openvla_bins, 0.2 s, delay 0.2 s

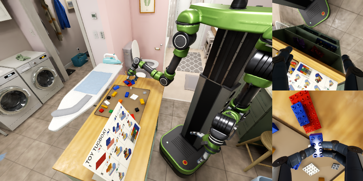R -39 -101 1361, 4 76 64, 93 -26 25, 15, tips 0 -15 129, 12 17 131, -12 17 130. L 342 318 700, -19 50 84, -4 85 -52, 126, tips 0 75 145, 12 -74 147, -12 -74 147. Base. Camera 880, -6 -76 -65

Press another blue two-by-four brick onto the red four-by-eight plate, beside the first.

120 125 147 127 116 117 0 128 128 128 128 128 128 128 128 128 128 128 128 128 128 128 255 128 128 128 128 128 128 128 128 128 128 128 128
